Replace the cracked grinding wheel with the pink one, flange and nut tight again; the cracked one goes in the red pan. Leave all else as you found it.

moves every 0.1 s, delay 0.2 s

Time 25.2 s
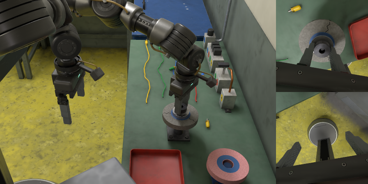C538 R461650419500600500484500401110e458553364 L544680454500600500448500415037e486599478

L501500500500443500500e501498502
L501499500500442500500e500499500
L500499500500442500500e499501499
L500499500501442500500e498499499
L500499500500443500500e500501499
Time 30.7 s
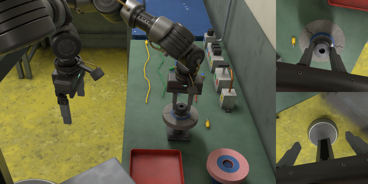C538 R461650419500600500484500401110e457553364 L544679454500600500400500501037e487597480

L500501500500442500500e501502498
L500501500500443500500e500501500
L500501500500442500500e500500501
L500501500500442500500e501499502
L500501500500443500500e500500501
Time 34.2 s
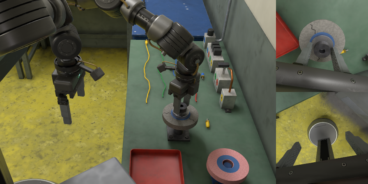C538 R461650419500600500484500401110e458553364 L544679454500600500574500567046e487593481

L500500500500557500500e501500500
L500500500500558500500e500501499
L500499500500558500500e500501499
L500499500500557500500e500499500
L499500500500558500500e500499501
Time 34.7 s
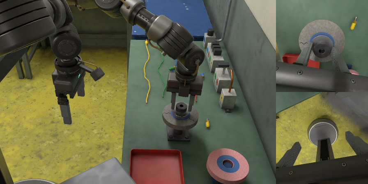C538 R462650419500600500484500401110e457553364 L544679454500600500596500473046e487593481

L500500500500558500500e500500500
L500500500500558500500e500500500
L500500500500557500500e500500500
L500499500500557500500e500500500
L500500500499558500500e500500502
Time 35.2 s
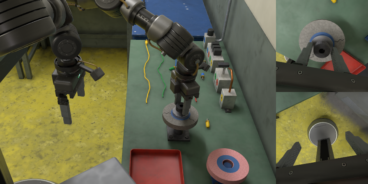C538 R462650419500600500484500401110e457553364 L544679454500600500527500404046e487593481

L500500500499558500500e500500502
L500500501500557500500e501501500
L499501500500558500500e500500500
L500500499500558500500e500500499
L500499500500558500500e501499500
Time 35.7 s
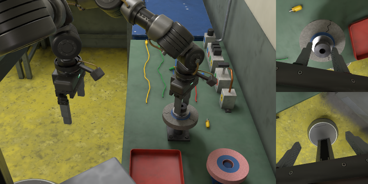C538 R462650419500600500484500401110e458553364 L544679454500600500433500426046e487593482

L500499500500557500500e500500499
L500499500500558500500e500500499
L500501500500557500500
L500500500500557500500e502491504
L499499501500533500487
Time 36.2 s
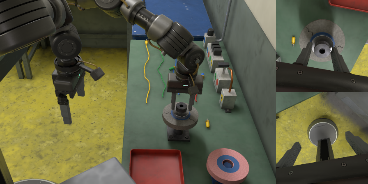C538 R461650419500600500484500401110e458553364 L544679454500600500402500519046e487593482

L499499500500491500500
L500500500500457500500
L500500499500444500500
L500500499500441500500
L500500499500441500495
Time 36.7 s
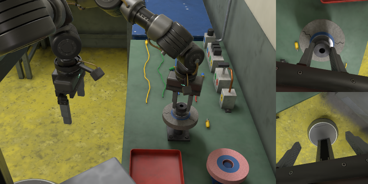C538 R461650419500600500484500401110e457553364 L544679454500600500402500521037e487592482

L500500500500442500500e497511492
L500500500500441500500e500503498
L500500500500442500500e501500500
L500500500500442500500e500501499
L500500500500442500500e501501499
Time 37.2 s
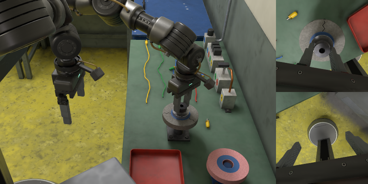C538 R461650419500600500484500401110e457553364 L544679454500600500431500427037e486598478

L500499500500443500500e500501499
L500499500500442500500e500500500
L500499500500443500500e500500500
L500499500500443500500e500499501
L500499500500443500500e500500500
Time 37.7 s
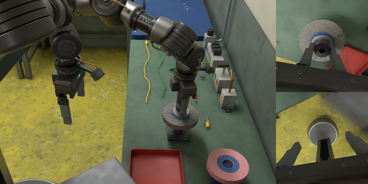C538 R461650419500600500484500401110e458553364 L544679454500600500527500404037e486598478

L500499500500442500500e500499501
L500499500500442500500e500500500
L500499500500443500500e501499500
L500499500500442500500e501499500
L500499500500442500500e501499500
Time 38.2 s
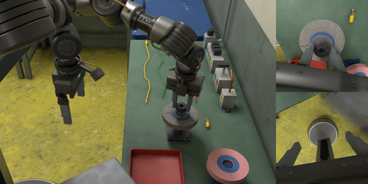C538 R462650419500600500484500401110e457553364 L544679454500600500596500471037e486598478

L500498501500442500500e500500500
L500498501500443500500e501500499
L500498501500442501500e500499499
L499499500500443501500e500499499
L499499500500442500500e501499501
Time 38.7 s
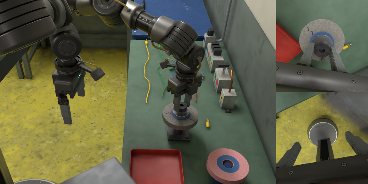C538 R462650419500600500484500401110e457553364 L544678454500600500575500566037e486598478

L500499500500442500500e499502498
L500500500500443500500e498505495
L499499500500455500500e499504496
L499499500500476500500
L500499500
